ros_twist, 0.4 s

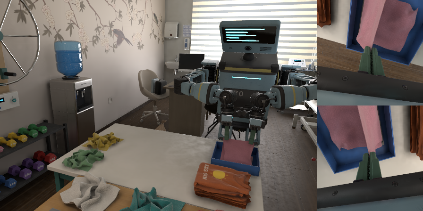R 532 -63 937, 15 7 -99, 99 -2 15, 2. L 535 54 937, 15 -7 -99, -99 0 -15, 2. Base. Camera 1666 -21 1420, -90 -33 -28, -35 94 2

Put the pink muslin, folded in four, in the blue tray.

right_twist: {linear: {x: -0.010, y: 0.001, z: -0.014}, angular: {x: 0.00, y: -0.02, z: 0.00}}
right_gripper: {position: 0.004}
left_twist: {linear: {x: -0.010, y: 0.001, z: -0.015}, angular: {x: 0.00, y: -0.01, z: 0.00}}
left_gripper: {position: 0.004}
cmd_vel: {linear: {x: 0.000, y: 0.000}, angular: {z: 0.000}}
